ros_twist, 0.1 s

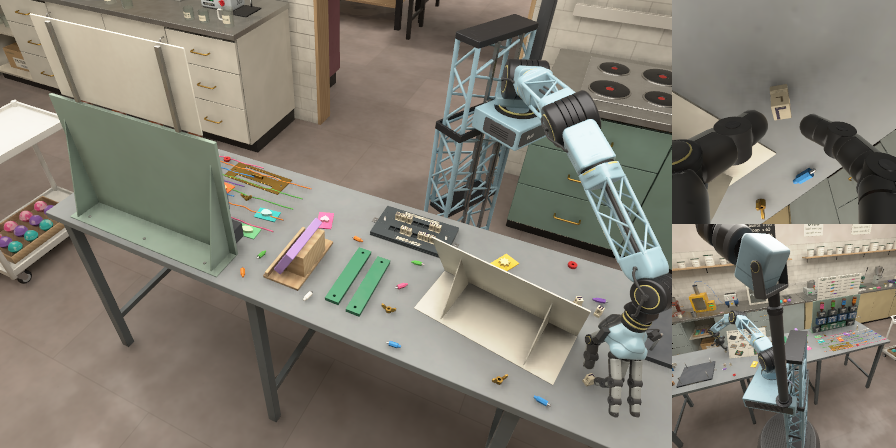R 814 -497 58, -4 -22 -98, 87 -48 8, 26, tips 0 -26 176, 30 122 160, 0 24 178, -30 124 157. Base. Camera 1033 -1433 1192, -62 42 -66, 56 83 -1

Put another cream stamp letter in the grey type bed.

twist: {linear: {x: 0.000, y: -0.002, z: -0.056}, angular: {x: 0.00, y: 0.00, z: 0.00}}
gripper: {position: 0.027}
thumb: {thumb_x: 0.000, thumb_y: 0.000, thumb_z: 0.000}
index: {index_x: 0.000, index_y: 0.000, index_z: 0.000}
middle: {middle_x: 0.000, middle_y: 0.000, middle_z: 0.000}
ring: {ring_x: 0.000, ring_y: 0.000, ring_z: 0.000}
cmd_vel: {linear: {x: 0.000, y: 0.000}, angular: {z: 0.00}}
